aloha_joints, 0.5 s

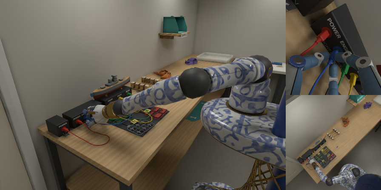R joints -70 85 -57 78 23 -2 113, 706 321 39, 87 -2 -49, 23 -87 44, 16, tips 0 -18 146, 10 6 145, -16 9 146. Torso joints 576. Base. Camera 49 826 514, 51 -76 -41, -83 -55 0
[-1.219, 1.491, -0.995, 1.363, 0.396, -0.042, 1.974, 0.11, 0.000, -0.018, 0.146, 0.010, 0.006, 0.145, -0.016, 0.009, 0.146, 0.576, 0.000, 0.000, 0.000]

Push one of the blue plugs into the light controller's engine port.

[-1.232, 1.487, -0.990, 1.387, 0.396, -0.056, 1.971, 0.03, 0.000, -0.011, 0.146, 0.007, 0.005, 0.147, -0.009, 0.005, 0.147, 0.576, 0.000, 0.000, 0.000]
